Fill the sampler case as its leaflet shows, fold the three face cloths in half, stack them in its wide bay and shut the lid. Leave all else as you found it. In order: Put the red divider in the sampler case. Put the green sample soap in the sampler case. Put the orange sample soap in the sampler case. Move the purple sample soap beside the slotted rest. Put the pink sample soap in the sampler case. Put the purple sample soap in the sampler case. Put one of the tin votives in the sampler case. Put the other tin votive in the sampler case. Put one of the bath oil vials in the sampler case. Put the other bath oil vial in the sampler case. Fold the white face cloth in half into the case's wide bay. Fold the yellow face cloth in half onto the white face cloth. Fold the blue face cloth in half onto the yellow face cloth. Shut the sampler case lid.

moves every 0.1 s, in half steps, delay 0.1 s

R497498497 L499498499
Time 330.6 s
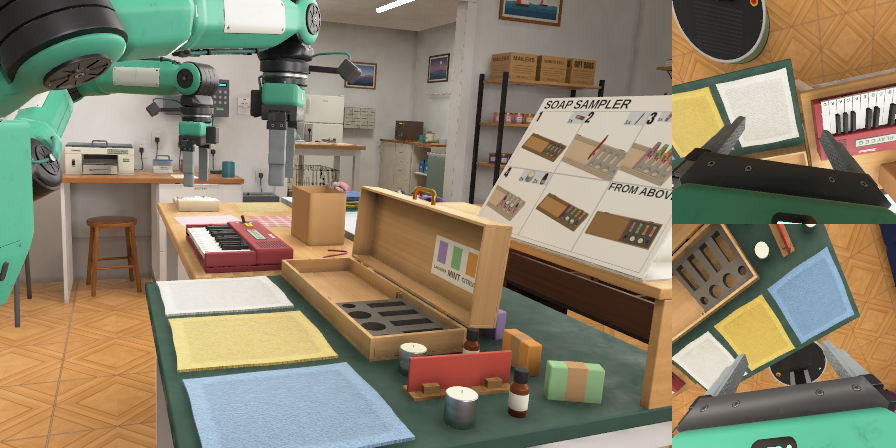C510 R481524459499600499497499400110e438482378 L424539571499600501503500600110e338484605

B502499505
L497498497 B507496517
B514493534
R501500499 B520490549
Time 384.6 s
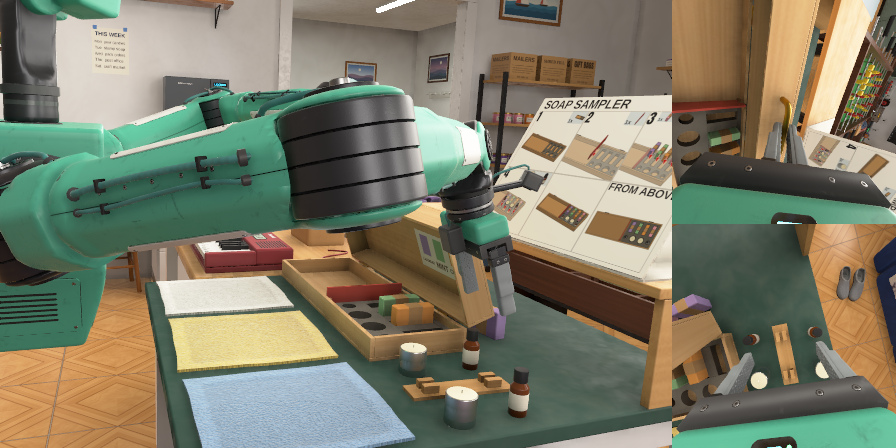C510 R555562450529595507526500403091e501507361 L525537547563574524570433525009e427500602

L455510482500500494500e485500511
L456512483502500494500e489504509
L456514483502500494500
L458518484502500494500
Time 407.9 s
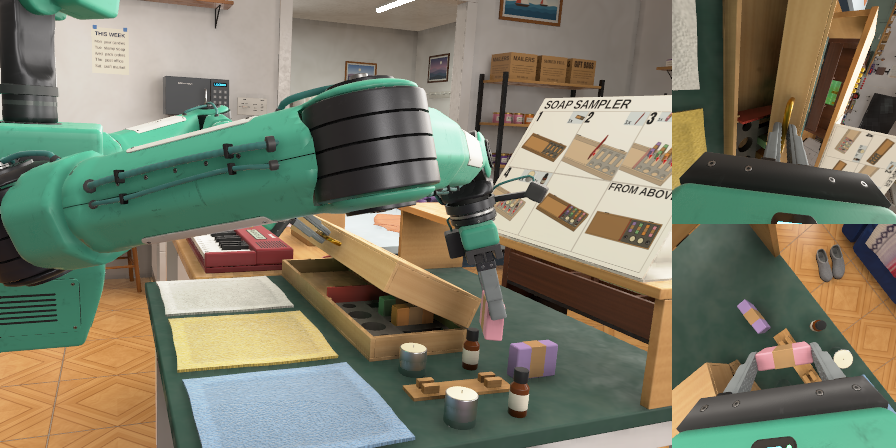C510 R559566454530595496486500401075e505505370 L497556537574561528557421521009e423506606

L529462510498500506500
L529464510498500506500
L530466511498500506500
L530468511499500504500
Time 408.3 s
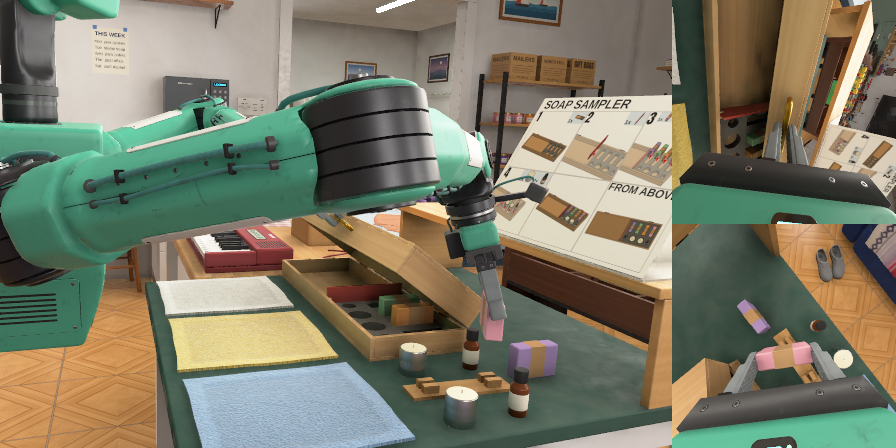C510 R559566454530595496486500401075e505505370 L504549539571566527561424523009e422503606

L532470512497500503500
L535472512496500504500
L536472513498500506500e505484491
L536474513498500506500e509488490
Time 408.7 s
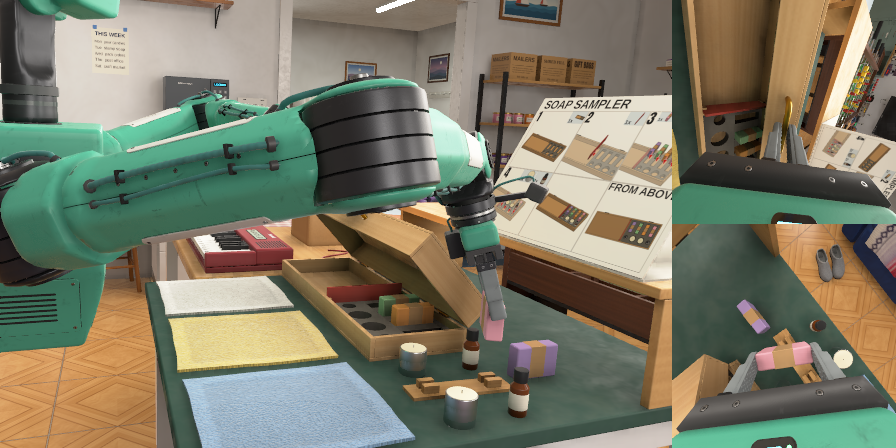C510 R559566454530595496486500401075e505505370 L511543542568569525565428524009e423501605

L536478513499500504500e512494489
L538478515499500504500
L538480515498498506500
L539482516498498506500
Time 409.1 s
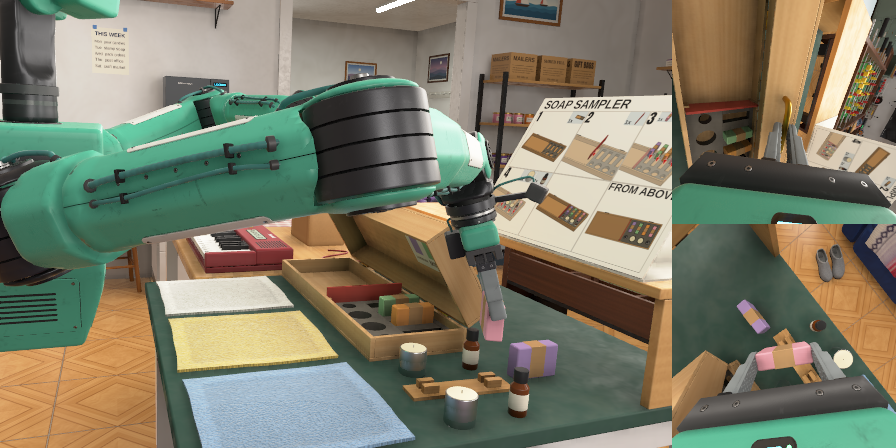C510 R559566454530595496486500401075e505505370 L520538545564573524568432525009e425499603

L539486516497500503500
L539488516497500503500
L539490516498498506500
L542492516498498506500
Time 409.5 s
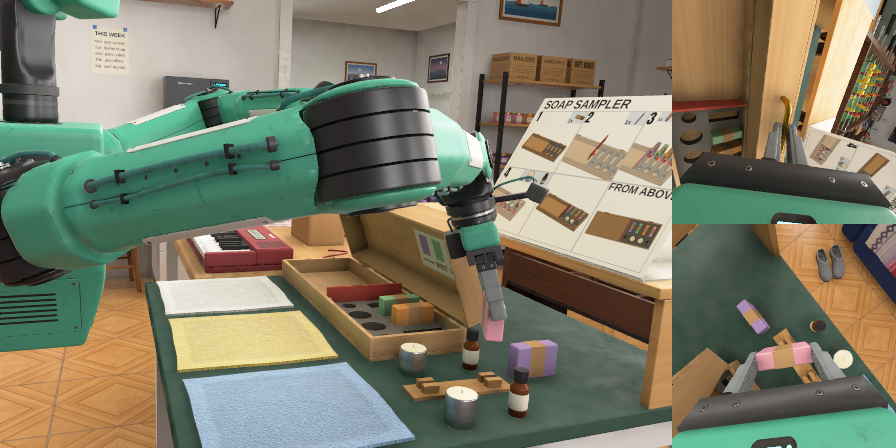C510 R559566454530595496486500401075e505505370 L530536549560577522572436526009e429500600

L542494516498498506500
L541496517499498504500e523500480
L539498516499498504500e523500480
L536500516497498503500e524506481
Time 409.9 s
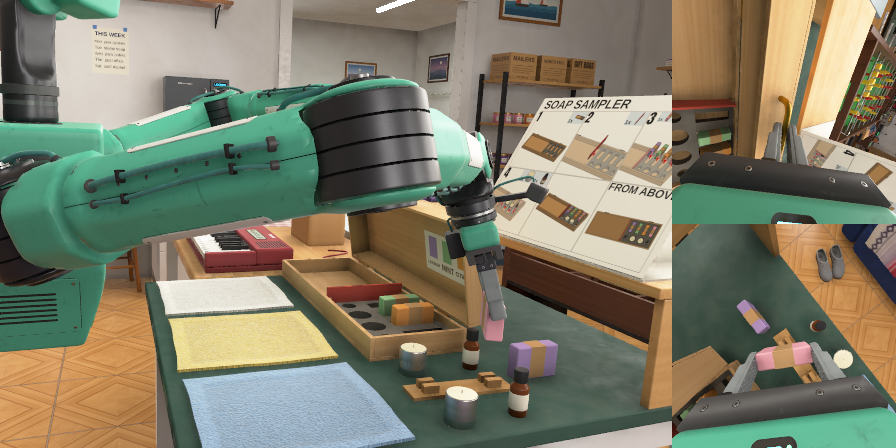C510 R559566454530595496486500401075e505505370 L538535552557580521575439527009e434500596

L533502513497498503500e523508483
L529502512499498504500
L522502511
L516502509499498501500
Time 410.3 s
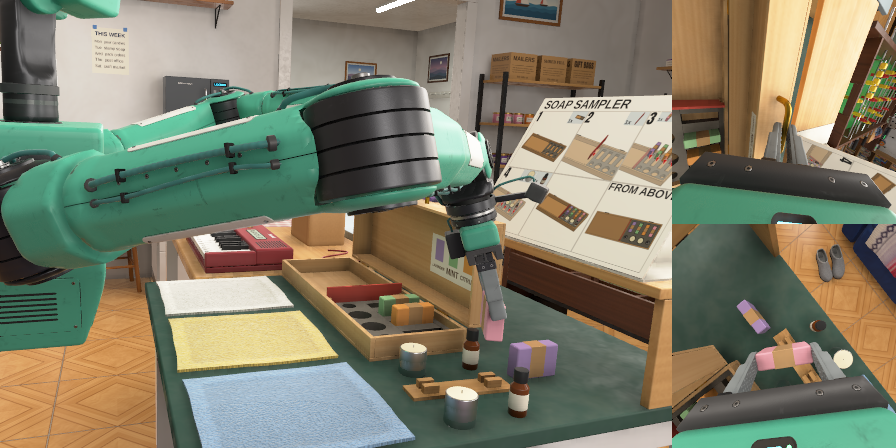C510 R559566454530595496486500401075e505505370 L545536555553582520577443528009e438501593

L510500506
L506500505
hold
hold
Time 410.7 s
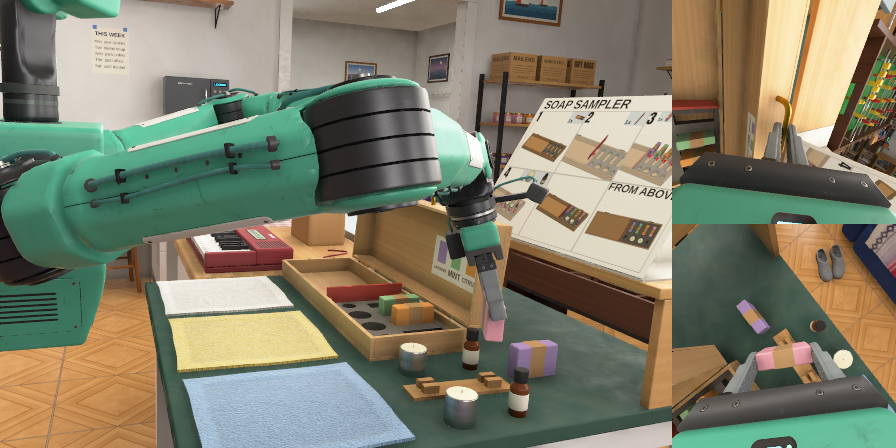C510 R559566454530595496486500401075e505505370 L548537556553583520577443528009e439502592

L499498501500500500519
hold
hold
hold
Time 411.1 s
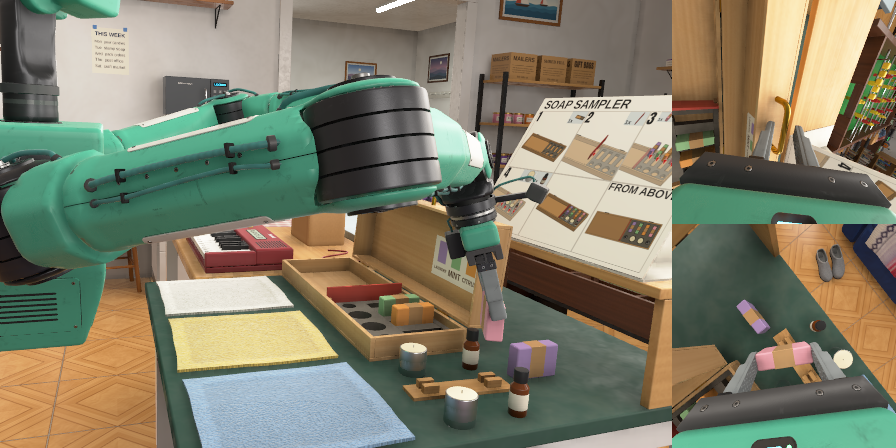C510 R559566454530595496486500401075e505505370 L548537556553583520578444528028e439502592

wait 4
L497500500
hold
hold
hold
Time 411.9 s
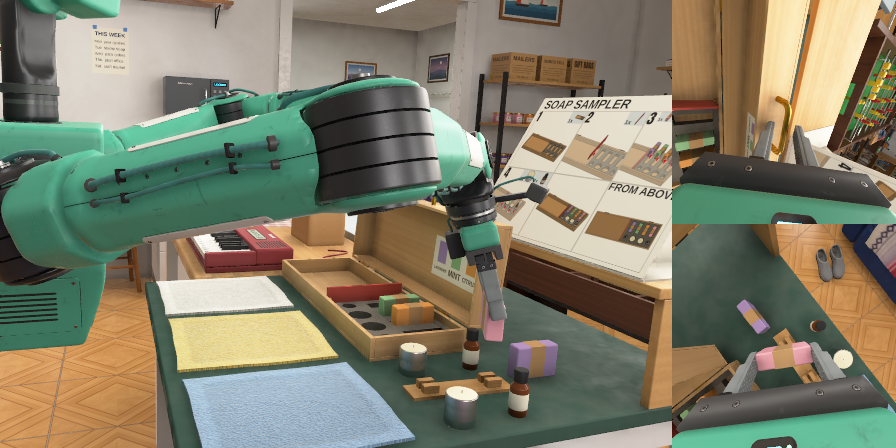C510 R559566454530595496486500401075e505505370 L548537556553583520578444528028e439502592

L493490499
L487482497
L478468494
L468460493500500500503
L453462496499500501500
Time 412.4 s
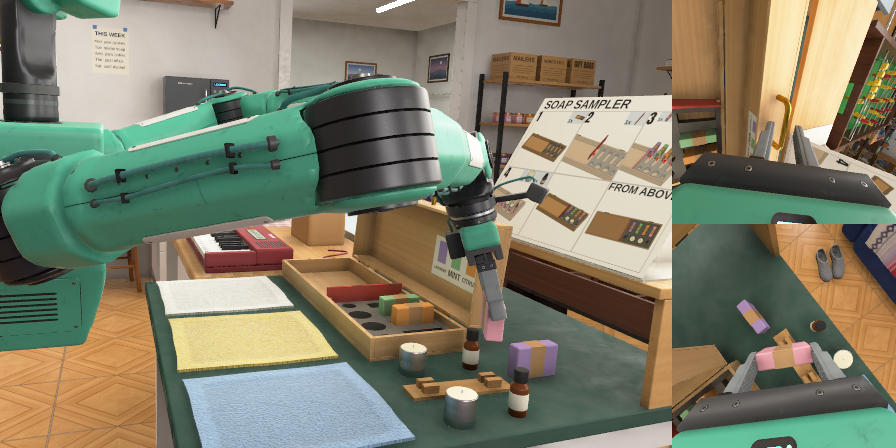C510 R559566454530595496486500401075e505505370 L545532555553582520577443528028e437499593

L438472504499498504500e467484522
L423482509496500507500e457486531
L412492515496500510505
L406496519496500510500
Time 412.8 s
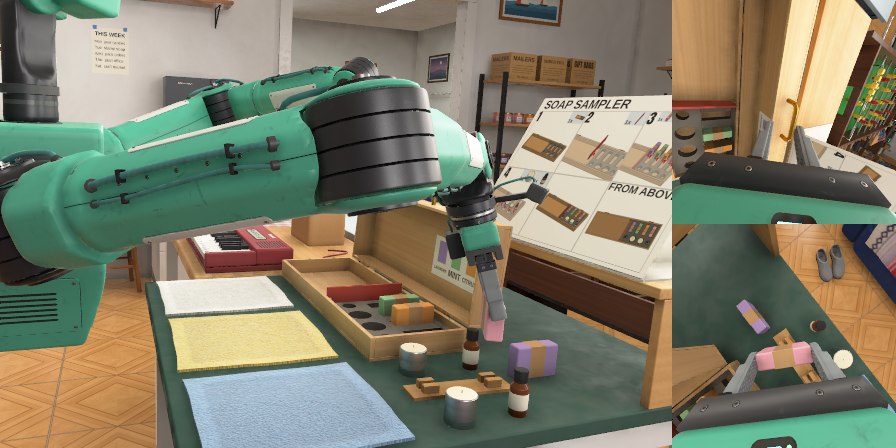C510 R559566454530595496486500401075e505505370 L529527556549585518580448530036e427496600

L406498519496500510500
L406496519496500510500
L406498519496500510505e440502535
L406504519496500510500e438504534
